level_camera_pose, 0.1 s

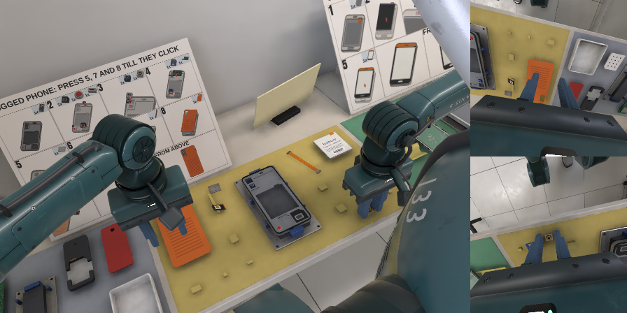R 188 585 411, 0 100 0, -91 0 -42, 23. L -177 490 326, 0 100 0, -92 0 -39, 39. Base. Camera 1422, -9 70 70, 99 13 0
R547646353500600500409500458023 L456623332500600500408500461039 B500500500

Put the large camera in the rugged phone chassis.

R547646353500600500409500458020
